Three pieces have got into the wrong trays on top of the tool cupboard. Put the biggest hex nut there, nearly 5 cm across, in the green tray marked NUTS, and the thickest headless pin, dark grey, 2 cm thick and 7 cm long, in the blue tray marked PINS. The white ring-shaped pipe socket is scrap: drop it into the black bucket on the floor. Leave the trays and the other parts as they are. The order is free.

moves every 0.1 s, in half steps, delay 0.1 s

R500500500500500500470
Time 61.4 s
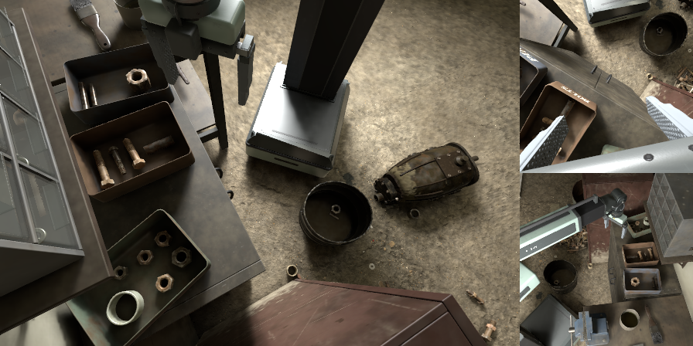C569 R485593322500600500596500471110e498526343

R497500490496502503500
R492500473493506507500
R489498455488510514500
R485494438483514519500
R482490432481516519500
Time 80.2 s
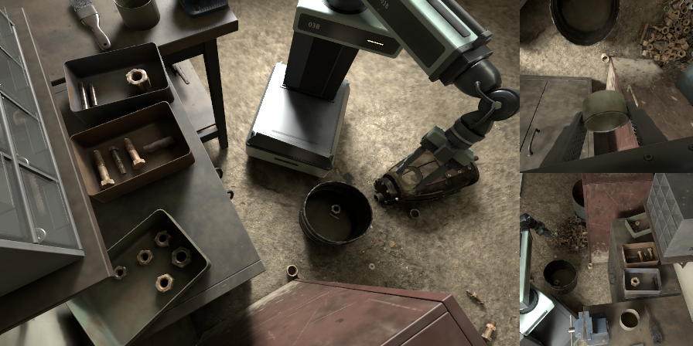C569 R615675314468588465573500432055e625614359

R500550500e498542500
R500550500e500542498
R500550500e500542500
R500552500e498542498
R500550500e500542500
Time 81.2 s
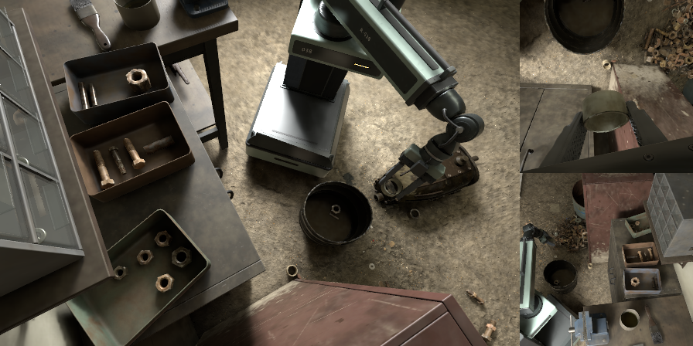C569 R615700314468588465573500432055e625639359

R500550500e500542498
R500548500e500542500
R500542500e503542504
R500532500e505536505
R500522500e502524502
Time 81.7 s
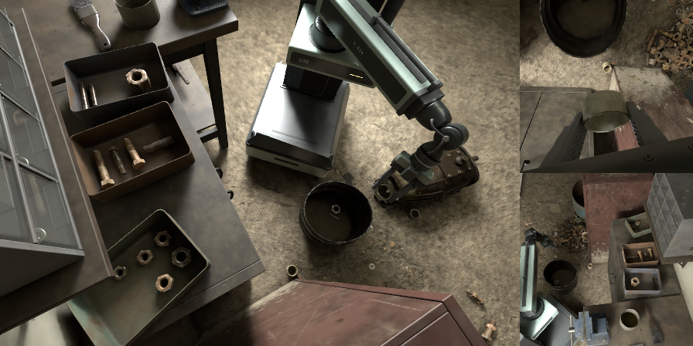C569 R615712314467587464573500432055e625654360

R500510500e500512500
hold
hold
R500500500
R500504500
R500512500e500512500
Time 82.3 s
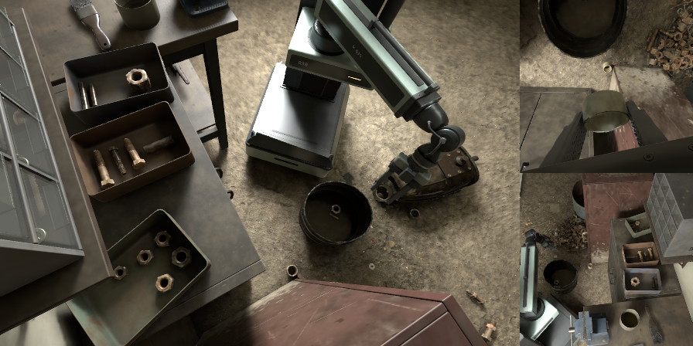C569 R615714314467587464573500432055e625656360

R500520500e500522500
R500528500e500528500
R500534500e500536500
R500542500e498538498
R500548502e498542498
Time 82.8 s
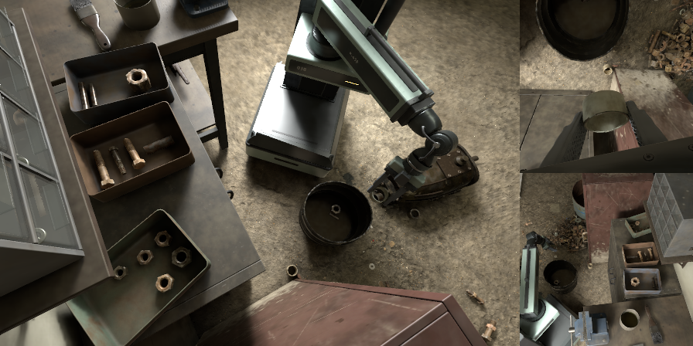C569 R615721314467587464573500432055e625662360

R500554502e495544495
R500554500e495542495
R500552500e497542496
R500550500e500542498
R502552500e500542498
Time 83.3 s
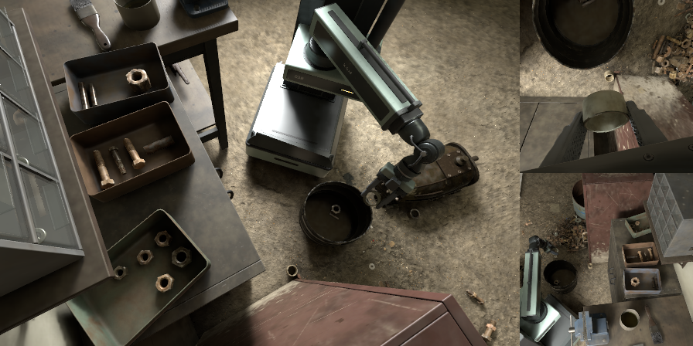C569 R615736314468588465573500432055e625676359

R502550500e500542498
R500550500e500542500
R500550500e498542500
R500550500e498542500
R500550500e498542500
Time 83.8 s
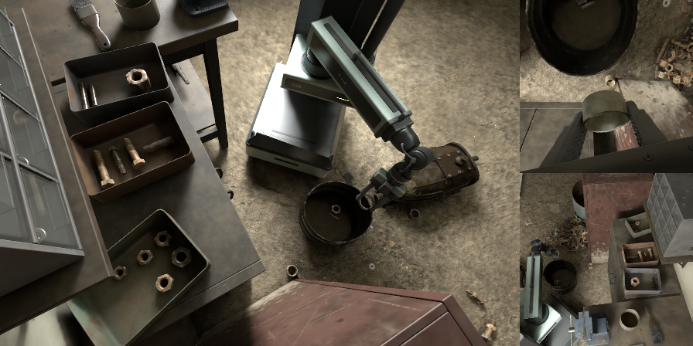C569 R615748314468588465573500432055e625689359

R500550502e498542500
R500550502e498542498
R500552500e498542498
R500552500e498542498
R500552500e500542498
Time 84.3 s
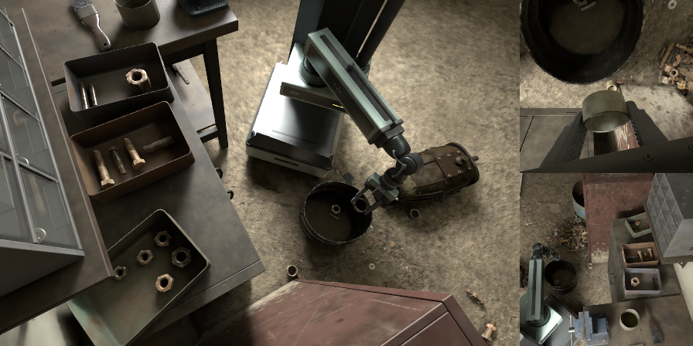C569 R615761314468588465573500432055e625701359

R500550500e500542500
R500550500e500542500
R500552500e500542498
R500552500e498542498
R500552500e500542498
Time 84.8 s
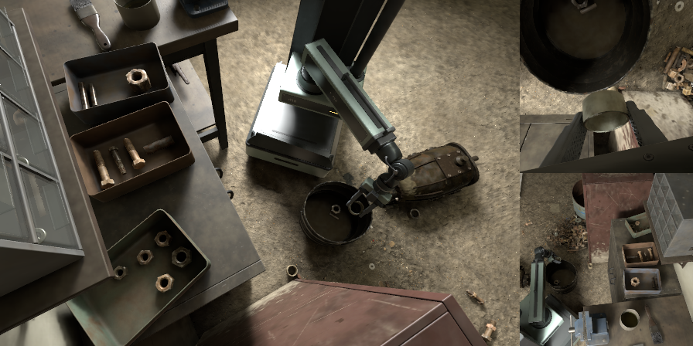C569 R615773314468588465573500432055e625714359

R500550500e500542500
R500550500e500542500
R500550500e500542500
R500550500e500542500
R500548500e500542500
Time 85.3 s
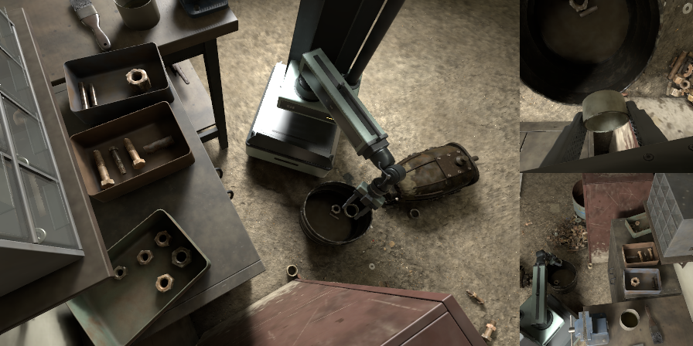C569 R615786314468588465573500432055e625726359

R502544502e502542502
R502536502e505540505
R500526500e502528502
R498514500e498516500
R500506500e498506498
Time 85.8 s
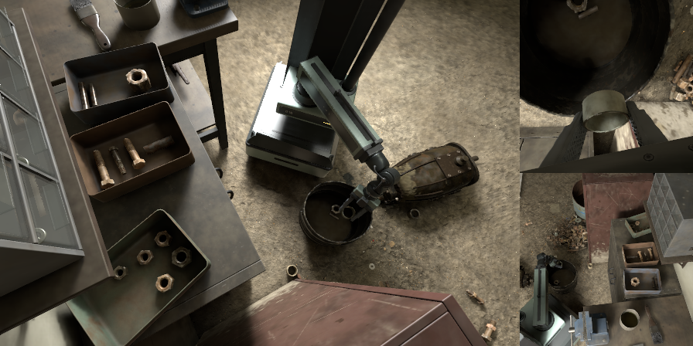C569 R615794314467587464573500432055e625736360

hold
hold
R500500500500498500515
hold
R500500500500500500500
hold
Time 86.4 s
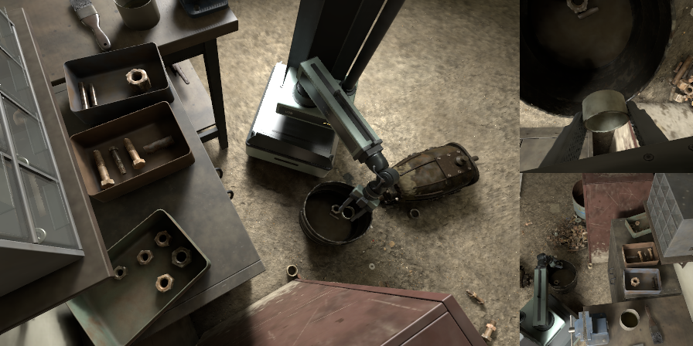C569 R616794314467587464574500432070e625736360

hold
hold
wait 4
R500498500
R500494500
R500488500e500486498
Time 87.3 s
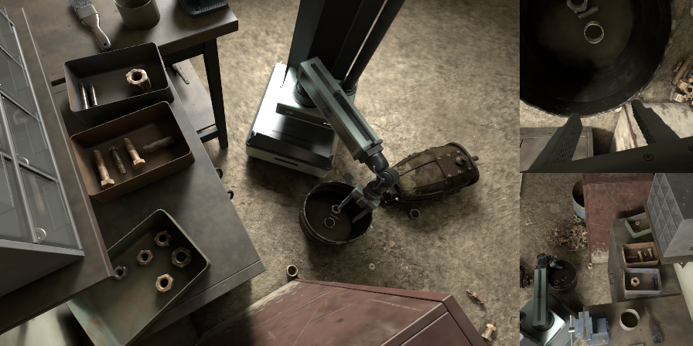C569 R616794314467587464573500432070e625735360

R500480500e500480498
R500472500e500472498
R500464500e500464498
R500458500e500460500
R500452500e502458502
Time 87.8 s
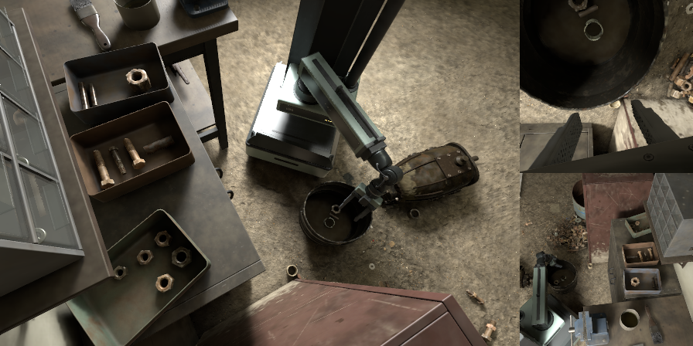C569 R616786314467587464573500432070e625727360

R500444500e505456503
R500444500e505458503
R500448500e502458502
R500450500e500458498
R500450500e502458500
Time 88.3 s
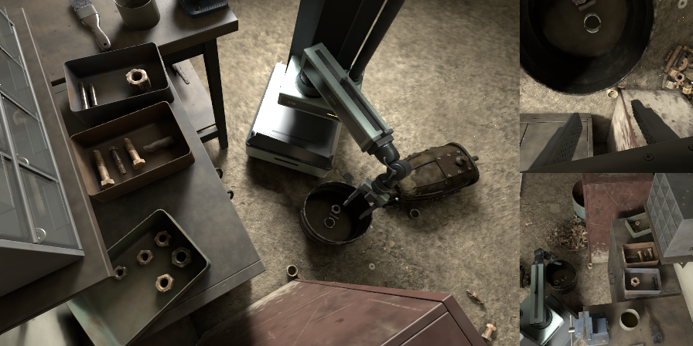C569 R616774314466586463573500432070e626717361

R500450500e502458500
R500450500e502458500
R500450500e500458500
R500450500e502458500
R500450500e502458500
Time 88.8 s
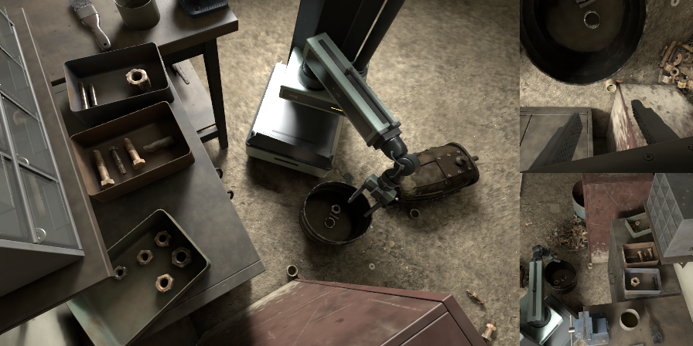C569 R616761314466587463573500432070e626704360

R500448500e502458500
R500448500e502458500
R500448500e502458500
R500448500e502458500
R500448500e502458500
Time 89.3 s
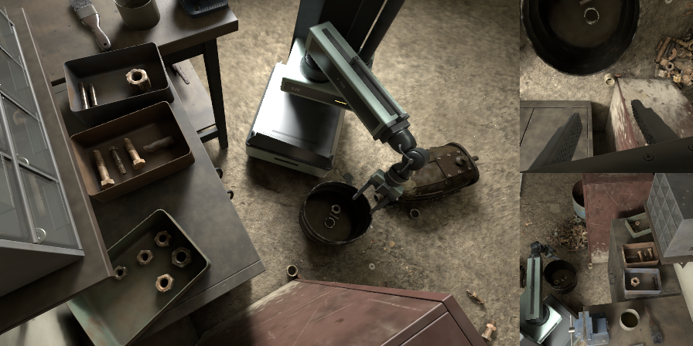C569 R616749314466586463573500432070e626692361

R500450500e500458500
R500450500e500458498
R500448498e502458500
R500450500e502458500
R500448500e500458500
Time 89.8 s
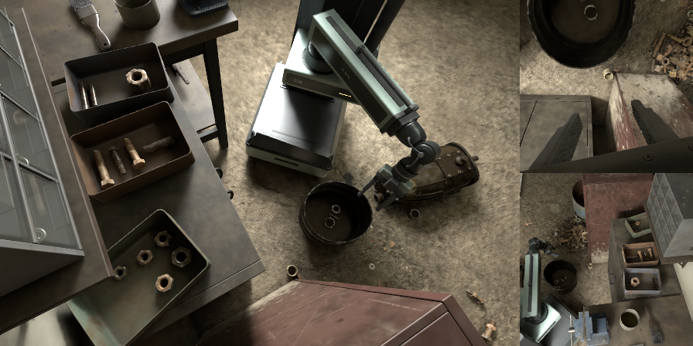C569 R616736314466586463573500432070e626680360

R500448500e500458500
R500448500e502458500
R500448500e500458500
R500448500e500458500
R500448500e500458500
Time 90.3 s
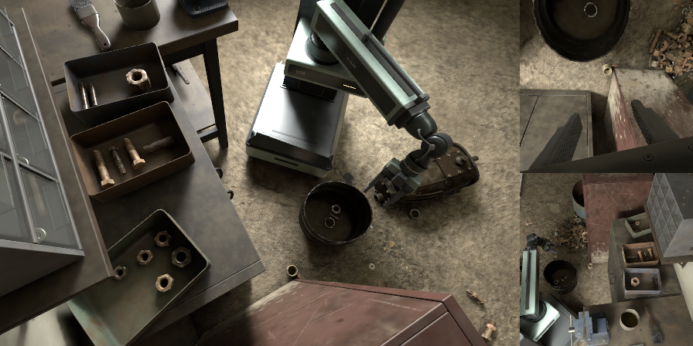C569 R616724314466586463573500432070e626667360

R500452500e500458498
R500458500e497458494
R498468500e495464495
R498478500e497476496
R500488500e500488498
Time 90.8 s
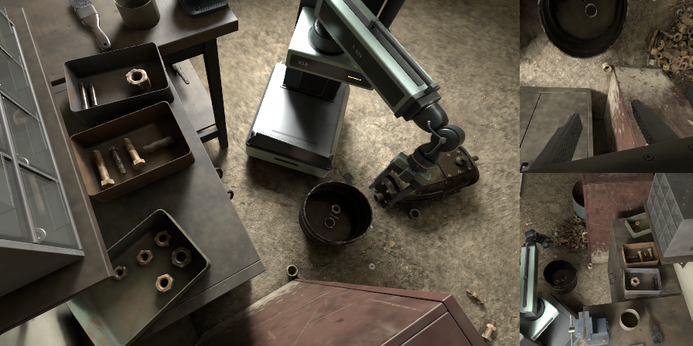C569 R615713314467587464573500432070e625654360

hold
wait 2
R500498500
R500492500e500492498
R500484500e500484498
R500476500e500476498
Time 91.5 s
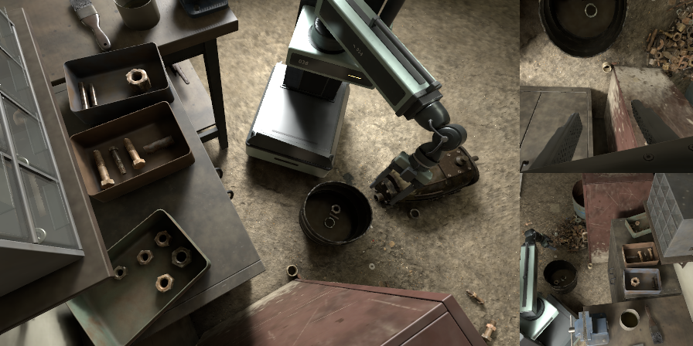C569 R616712314467587464573500432070e625653360

R500470500e500470498
R500462500e502464498
R500456500e502460500
R500450500e502456502
R500444500e505456505
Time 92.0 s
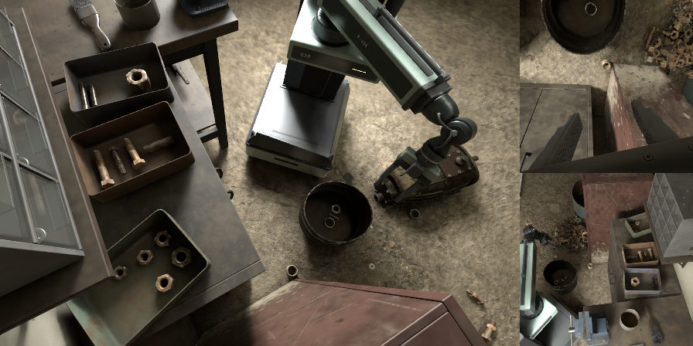C569 R616703314467587464573500432070e625644360

R500446500e505458503
R500448500e502458500
R500448500e502458500
R500448500e502458500
R500450500e502458498
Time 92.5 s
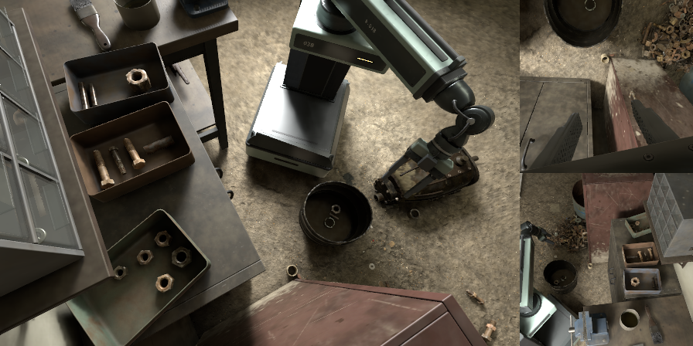C569 R615688314466586463573500432070e626629361

R500450500e500458498
R500450500e502458500
R500448500e502458500
R500450500e502458500
R500448500e502458500
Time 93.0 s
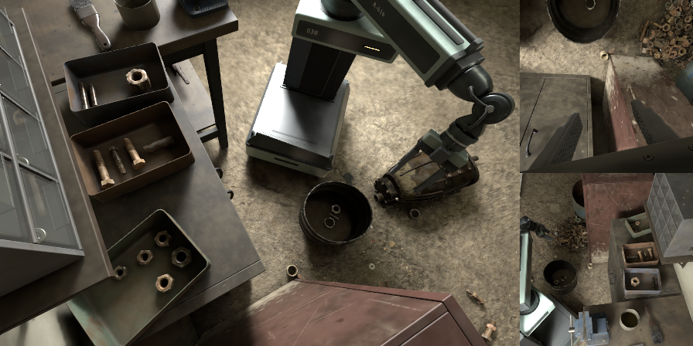C569 R616676314466586463573500432070e626616360

R500448500e502458500
R500448500e502458500
R500448500e502458500
R500448498e502458500
R500448500e502458500
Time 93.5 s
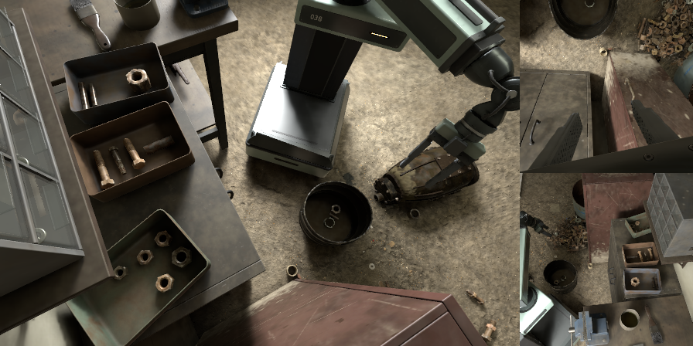C569 R616664314466586463573500432070e626606361

R500450500e500458500
R500448500e500458500
R500450500e500458500
R500450500e500458500
R498450500e500458500
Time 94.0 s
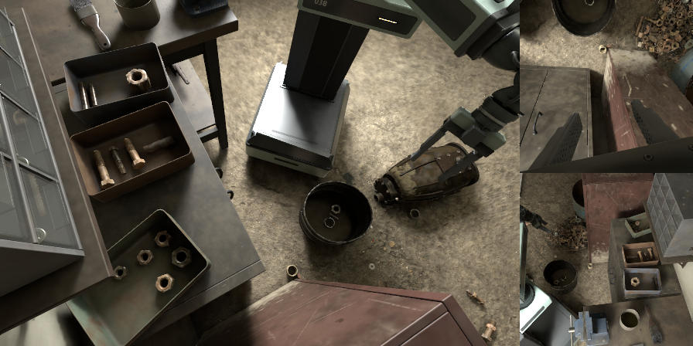C569 R616651314466586463573500432070e626591360

R500448500e502458500
R500450500e502458500
R500448500e502458500
R500450500e502458500
R500454500e500458498
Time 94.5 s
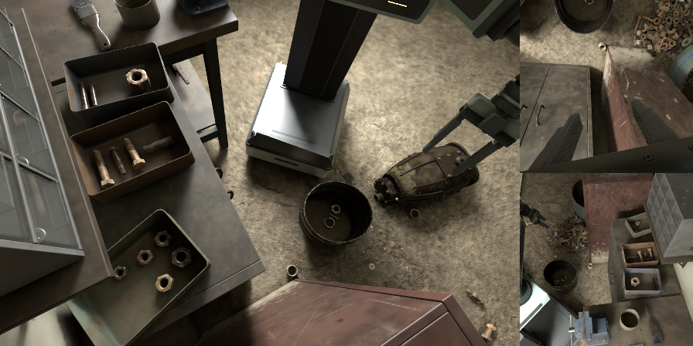C569 R615639314466586463573500432070e626581360

R500460500e497458494
R500470500e497466494
R500482500e499480496
R500492498e500492498
Re500496498
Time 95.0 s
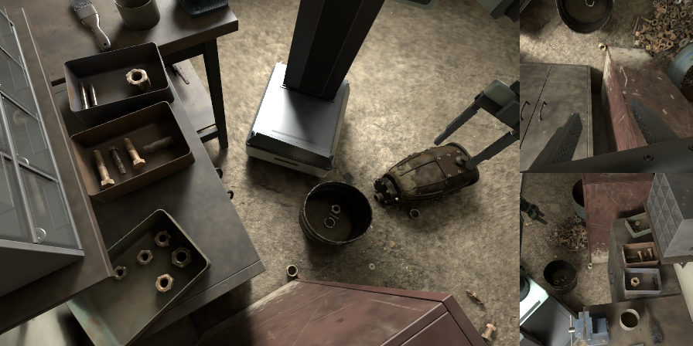C569 R616630314467587464573500432070e625571360

R498498500
hold
hold
hold
R480500487500500500493
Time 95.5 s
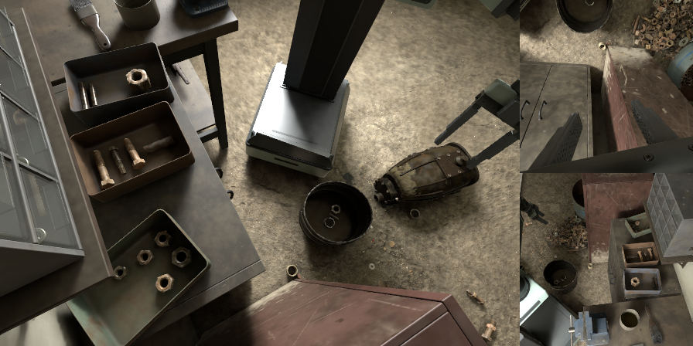C569 R615630314467587464573500432070e625571360

R457498470
R435498459500498502500
R419498455
R409496457
R405496461498498502500
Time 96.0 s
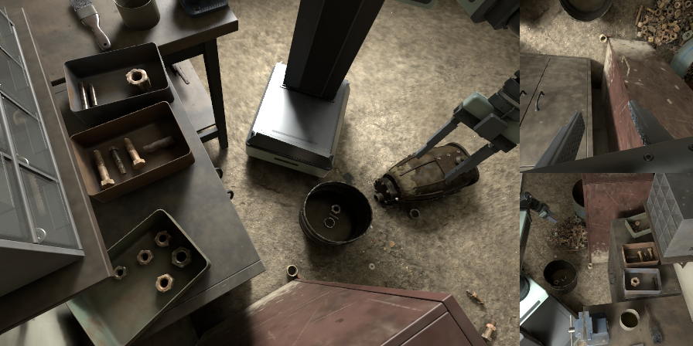C569 R597630304467587464574500433063e610571351

R402496468
R401498472498500500500
R400496478498502500500
R399496484
R399496488498502500500
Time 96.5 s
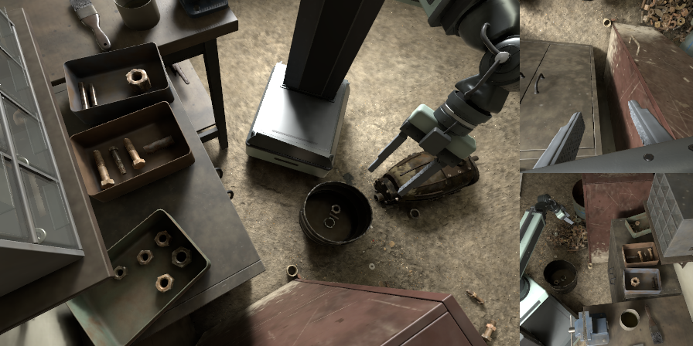C569 R569629297467587463574500433063e587571346

R400496490498502500500
R396496497498502500500
R397496501498502500500
R398496505498502500500
R398496509498502500500
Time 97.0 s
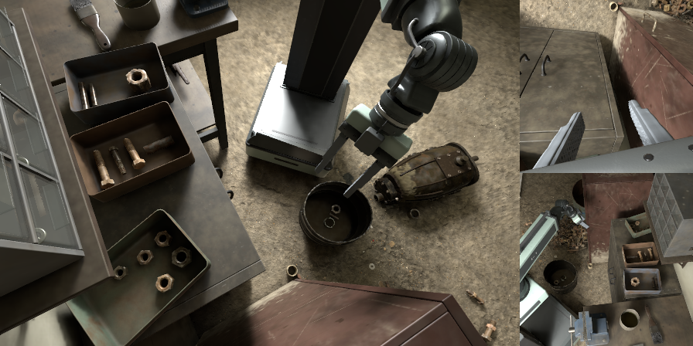C569 R543629296467586462573498432063e569571346

R399496513498502500500
R399496517498504500500
R400496521
R400496523498502502500
R401498529498502502500
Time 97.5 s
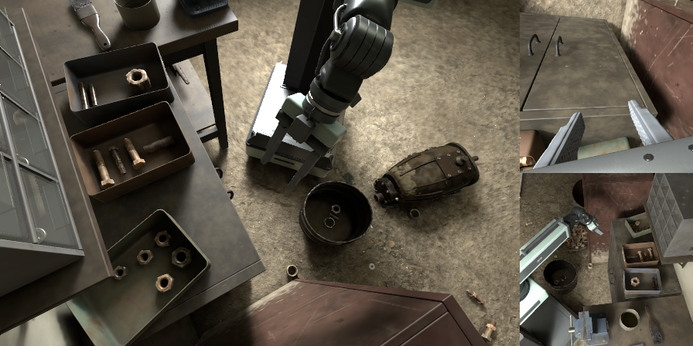C569 R512628301466585461572497431063e542571351

R404498532498502500500
R404498534498504500500
R406498538
R409496542
R410496545498502502500
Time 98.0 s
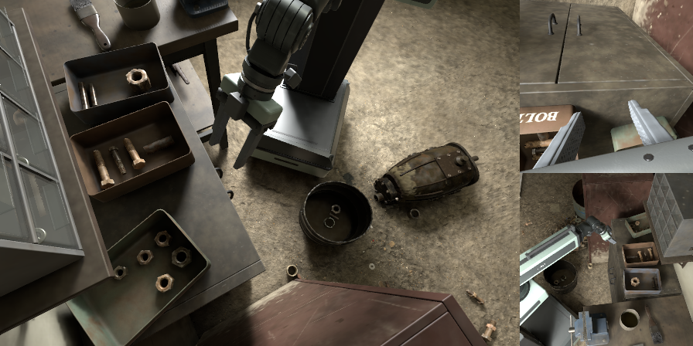C569 R485628311466585460571496430063e520571360

R410498549
R413498553
R415498557
R418498560500500502500
R420498562
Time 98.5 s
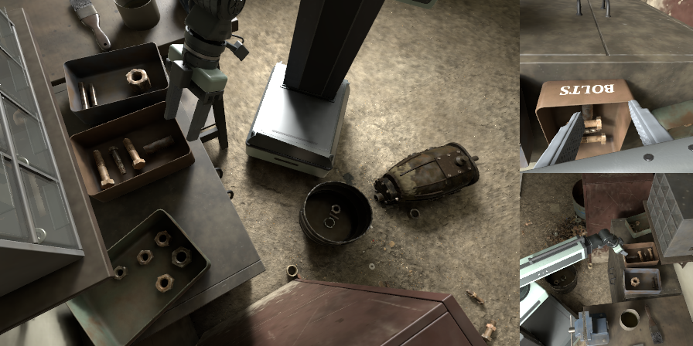C569 R464628325465584459571495429063e505571370

R423498568500498502500
R427496571500498502500
R430496575501498504500
R437498580501498504500
R443500581501496504500
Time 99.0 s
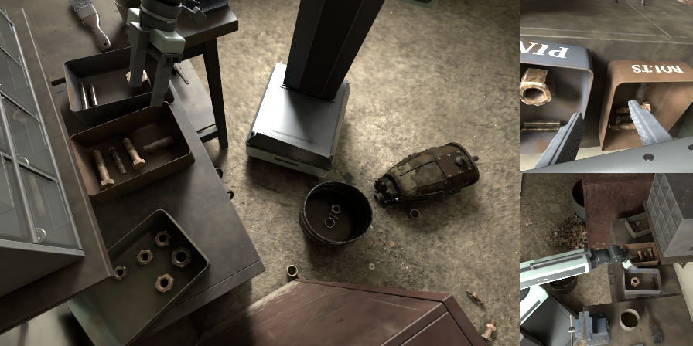C569 R443627345465584458573496431063e488571386

R452498576503496506500
R465498564503496506500
R477498548
R487500532500498502500
R494500517
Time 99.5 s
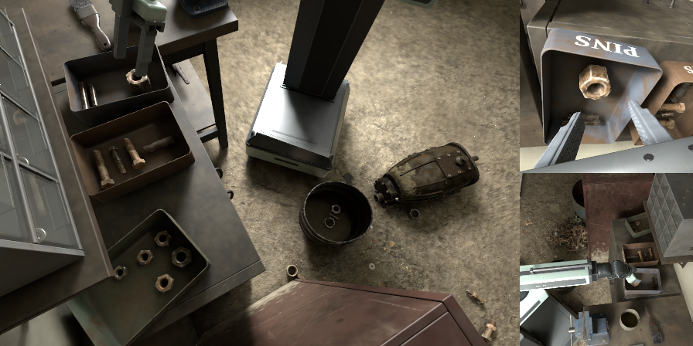C569 R433627363463583457575499434063e479571404

hold
hold
R500502498
R500510500e500510498
R500526500e500524498
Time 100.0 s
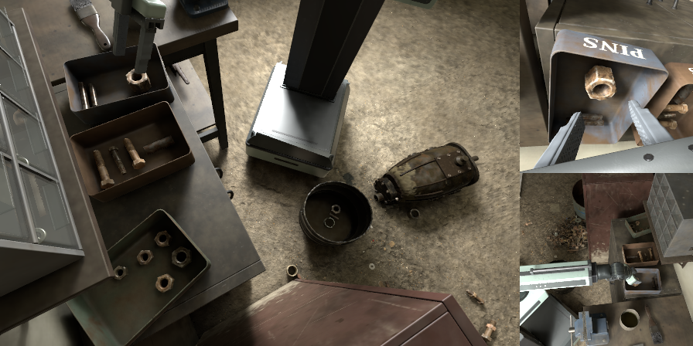C569 R433627364463583457575500434063e479571404

R500540500e497538496
R500552500e495544495
R500554500e493544493
R500552500e495544495
R500544500e500542500
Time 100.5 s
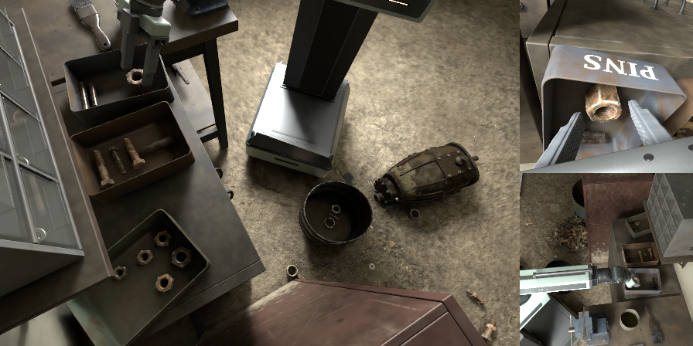C569 R433639364464583458575500434063e479582404

R500530500498500502500e505534503
hold
hold
hold
hold
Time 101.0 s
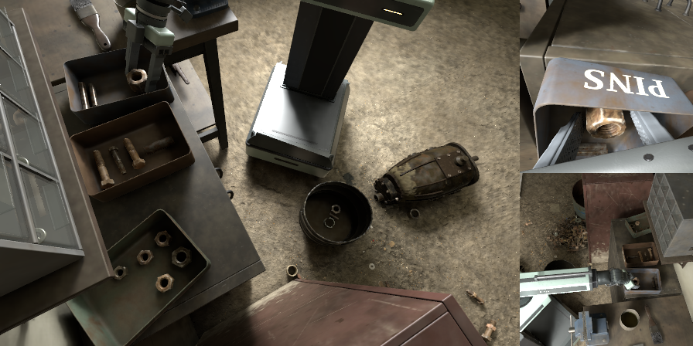C569 R433644364463583458575500434063e479588404

R493500493500496500500
R488500488500492500471
R491500491500494500500
hold
hold
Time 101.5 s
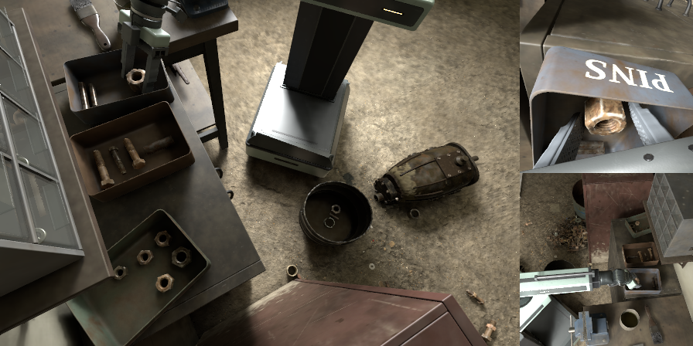C569 R431644362465583456578500437063e476588403

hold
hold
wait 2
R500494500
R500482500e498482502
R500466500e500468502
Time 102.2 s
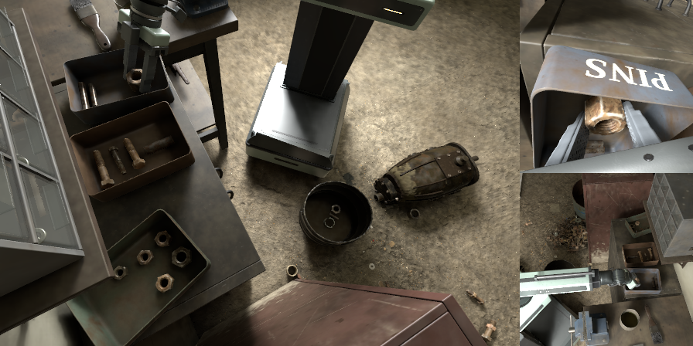C569 R431642362465583456578500437047e476587403

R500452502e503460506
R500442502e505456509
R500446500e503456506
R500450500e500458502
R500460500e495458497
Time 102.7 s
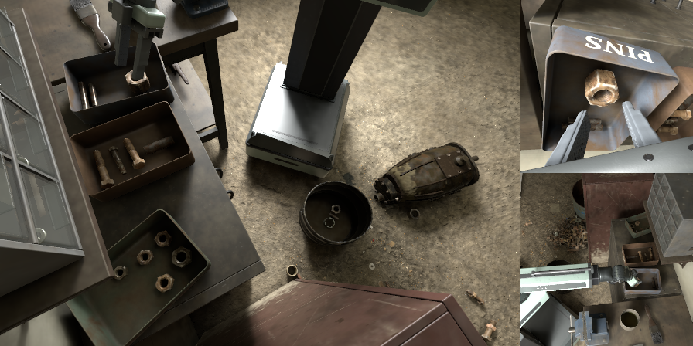C569 R431629362464582455578500437047e477574404

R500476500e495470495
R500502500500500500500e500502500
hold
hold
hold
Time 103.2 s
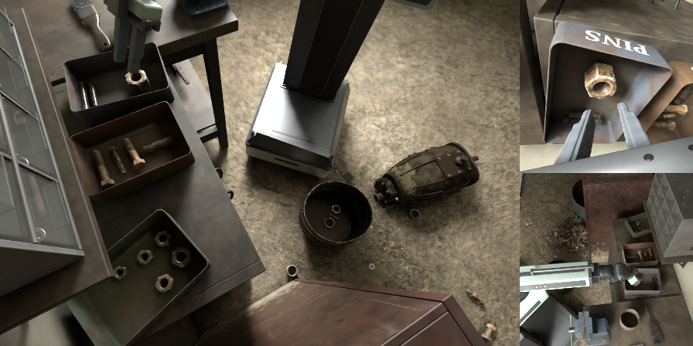C569 R431627362464582456578500437034e477572404

hold
R500500498500494500529
R497500496500488500500
R498500498500490500500
R500502498500492500500
hold
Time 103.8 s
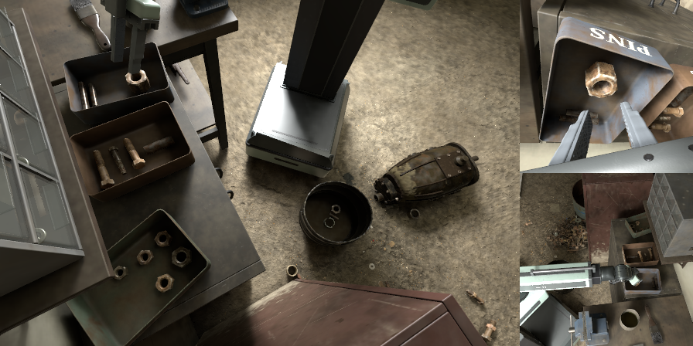C569 R430628362467582454582500443057e475572404

hold
R500498500
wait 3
R500504500
R500516500e498514498
R500532500e498532498
R500546500e495542497
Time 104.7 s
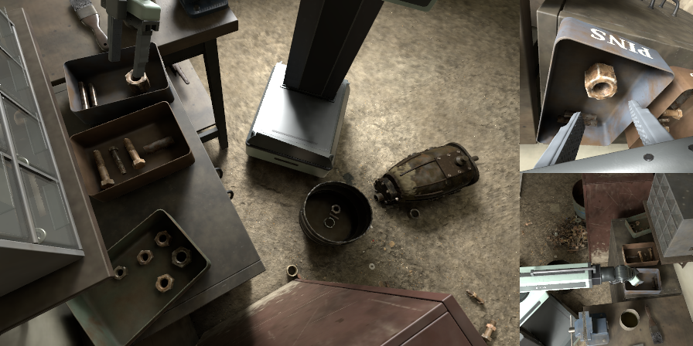C569 R431629362468582453583500444063e474574404

R500552500e493544495
R500552500500500500500e493544495
R500544500e498542500
R500530500e501532504
hold
